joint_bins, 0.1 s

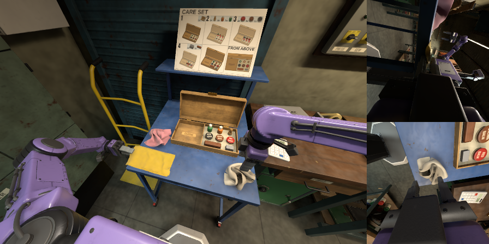R joints 144 36 47 118 -31 -82 -8, 416 -136 982, 0 0 -100, 100 2 0, 50. L joints 85 65 34 61 69 -129 -6, 411 397 824, 2 -100 0, 0 0 100, 14. Torso joints 692. Base. Camera 129 23 1412, 69 20 -69, 27 -96 0

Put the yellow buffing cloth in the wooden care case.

128 128 128 128 128 128 128 134 128 128 128 128 128 128 128 22 128 128 128 128
